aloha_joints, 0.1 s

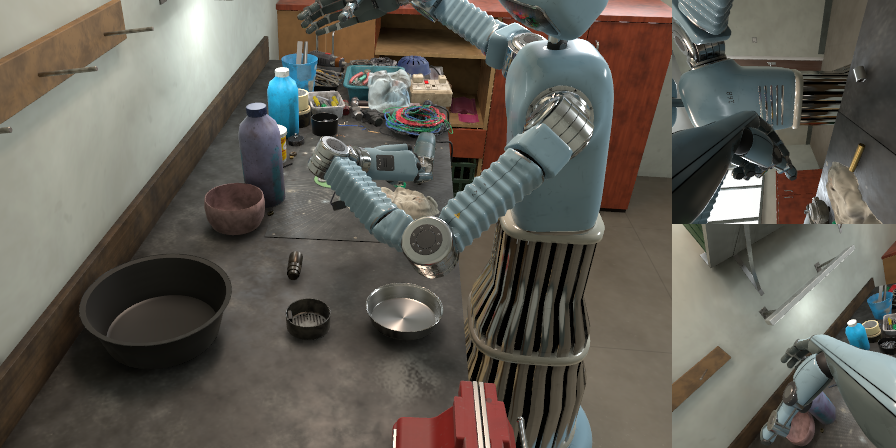R joints 97 68 -43 131 -123 98 -21, 530 -83 485, 57 75 -34, 73 -65 -22, 108, tips 16 23 126, 25 155 127, 7 155 127, -11 156 122, -28 156 103. L joints 46 36 -32 98 126 -103 -129, 326 6 152, -2 -78 -63, 99 6 -10, 3, tips 18 -70 128, 17 -108 127, 7 -69 82, -10 -63 72, -21 -61 63. Torso joints 365. Camera 343 1293 817, 10 -85 -52, -99 -12 1
[0.800, 0.636, -0.554, 1.710, 2.206, -1.792, -2.260, 0.02, 0.018, -0.070, 0.128, 0.017, -0.108, 0.127, 0.007, -0.069, 0.082, -0.010, -0.063, 0.072, -0.021, -0.061, 0.063, 1.688, 1.182, -0.749, 2.289, -2.154, 1.717, -0.365, 1.00, 0.016, 0.023, 0.126, 0.025, 0.155, 0.127, 0.007, 0.155, 0.127, -0.011, 0.156, 0.122, -0.028, 0.156, 0.103, 0.365]

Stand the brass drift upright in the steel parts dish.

[0.811, 0.628, -0.682, 1.716, 2.087, -1.773, -2.339, 0.02, 0.016, -0.070, 0.128, 0.016, -0.107, 0.127, 0.007, -0.069, 0.082, -0.009, -0.064, 0.072, -0.020, -0.061, 0.062, 1.685, 1.182, -0.750, 2.290, -2.156, 1.715, -0.365, 1.00, 0.016, 0.023, 0.126, 0.025, 0.155, 0.127, 0.007, 0.155, 0.127, -0.011, 0.156, 0.122, -0.028, 0.156, 0.103, 0.366]
